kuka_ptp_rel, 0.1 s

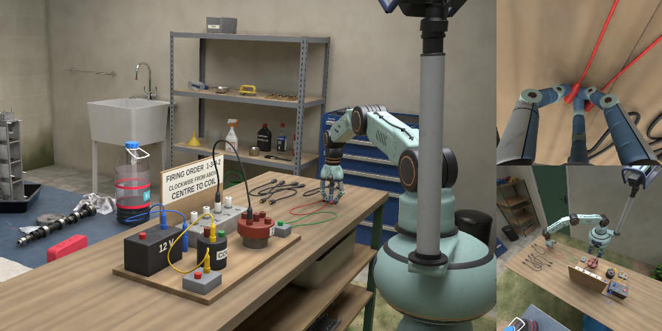R joints 48 69 45 3 62 -36, 449 -520 855, 0 -2 -100, 97 -23 0, 7, tips 0 -23 146, 6 2 147, -6 2 147. Torso joints 311. Base. Camera -287 1454 1491, 48 -84 -24, -86 -50 3

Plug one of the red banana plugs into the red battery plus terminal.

PTP_REL {A1 0.00, A2 0.04, A3 -0.08, A4 -0.01, A5 0.04, A6 0.01}
GRIP(19.5)
SET_thumb({thumb_x 0.0, thumb_y 1.3, thumb_z -0.4})
SET_index({index_x -1.3, index_y -0.4, index_z -1.2})
SET_middle({middle_x 1.3, middle_y -0.4, middle_z -1.2})
